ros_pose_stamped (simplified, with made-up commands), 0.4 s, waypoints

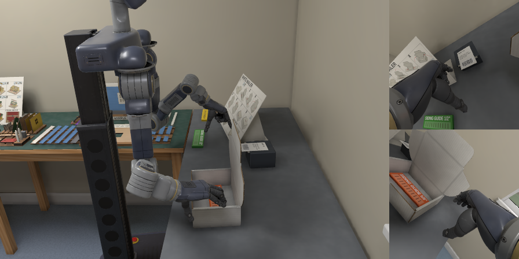R 261 -453 136, 32 11 -94, 89 29 34, 83, tips 15 -2 124, 21 96 125, 4 96 125, -12 96 122, -27 93 108. L 384 74 162, 2 1 -100, -99 -12 -2, 71, tips 15 12 123, 15 -103 125, 6 -44 74, -10 -40 66, -21 -39 59. Base. Camera 190 -1266 749, 6 91 -40, 100 -9 -5
right_pose: {position: {x: 0.2606, y: -0.4534, z: 0.1358}, orientation: {x: 0.576, y: 0.799, z: 0.142, w: 0.098}}
right_gripper: {position: 0.0833}
right_thumb: {thumb_x: 0.0149, thumb_y: -0.0023, thumb_z: 0.1240}
right_index: {index_x: 0.0208, index_y: 0.0957, index_z: 0.1253}
right_middle: {middle_x: 0.0042, middle_y: 0.0961, middle_z: 0.1250}
right_ring: {ring_x: -0.0123, ring_y: 0.0965, ring_z: 0.1217}
right_little: {little_x: -0.0265, little_y: 0.0934, little_z: 0.1075}
left_pose: {position: {x: 0.3836, y: 0.0736, z: 0.1616}, orientation: {x: -0.747, y: 0.665, z: -0.004, w: 0.007}}
left_gripper: {position: 0.0706}
left_thumb: {thumb_x: 0.0155, thumb_y: 0.0121, thumb_z: 0.1230}
left_index: {index_x: 0.0153, index_y: -0.1033, index_z: 0.1245}
left_middle: {middle_x: 0.0060, middle_y: -0.0435, middle_z: 0.0745}
left_ring: {ring_x: -0.0099, ring_y: -0.0401, ring_z: 0.0661}
left_little: {little_x: -0.0213, little_y: -0.0394, little_z: 0.0592}
base: {forward: 0.0000, left: 0.0000, turn_left: 0.000}

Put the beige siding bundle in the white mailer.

right_pose: {position: {x: 0.2604, y: -0.4533, z: 0.1359}, orientation: {x: 0.576, y: 0.799, z: 0.142, w: 0.099}}
right_gripper: {position: 0.0835}
right_thumb: {thumb_x: 0.0149, thumb_y: -0.0024, thumb_z: 0.1240}
right_index: {index_x: 0.0208, index_y: 0.0959, index_z: 0.1252}
right_middle: {middle_x: 0.0043, middle_y: 0.0963, middle_z: 0.1250}
right_ring: {ring_x: -0.0122, ring_y: 0.0968, ring_z: 0.1216}
right_little: {little_x: -0.0274, little_y: 0.0967, little_z: 0.1057}
left_pose: {position: {x: 0.4045, y: 0.1661, z: 0.1671}, orientation: {x: -0.845, y: 0.534, z: -0.006, w: 0.008}}
left_gripper: {position: 0.0490}
left_thumb: {thumb_x: 0.0154, thumb_y: -0.0029, thumb_z: 0.1243}
left_index: {index_x: 0.0152, index_y: -0.0893, index_z: 0.1254}
left_middle: {middle_x: 0.0066, middle_y: -0.0436, middle_z: 0.0748}
left_ring: {ring_x: -0.0099, ring_y: -0.0402, ring_z: 0.0658}
left_little: {little_x: -0.0215, little_y: -0.0396, little_z: 0.0591}
